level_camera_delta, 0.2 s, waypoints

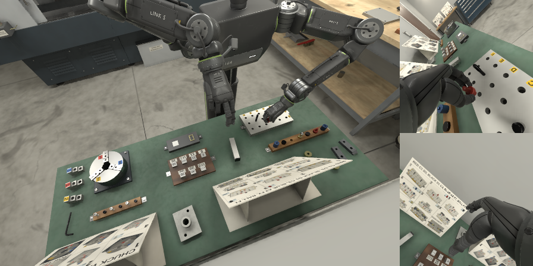R 34 388 340, 0 100 0, 32 0 -95, 81, tips 13 -11 103, 20 89 104, 5 90 105, -8 33 56, -18 32 51. L 293 743 568, 0 100 -1, 93 0 36, 15, tips 13 -25 104, 20 -53 106, 6 -52 105, -8 -34 48, -18 -34 44. Base. Camera 815, -7 83 56, 100 8 0

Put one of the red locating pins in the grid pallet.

R500500500500500500500t500500500i500500500m500500500r500500500l500500500 L496513503500503501486t501489497i499507498m500505498r500500500l500500500 B500500500
